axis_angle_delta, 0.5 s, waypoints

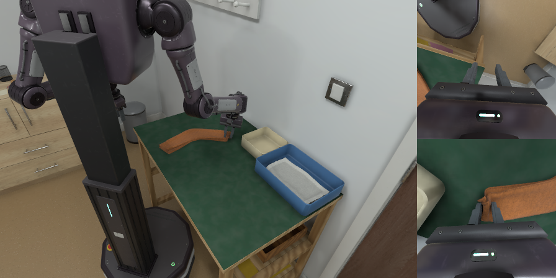R 400 -358 15, -1 10 -99, -9 99 10, 22. L 294 204 97, 8 0 -100, 46 89 4, 41. Base. Camera -658 -532 803, 77 21 -61, 26 -96 1

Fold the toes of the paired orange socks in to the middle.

right position: -0.2 1.0 -0.2; rotation: 1.00 0.07 0.04 1.5; gripper: 0.6
left position: 0.0 0.0 0.0
base: 0.0 0.0 0.0
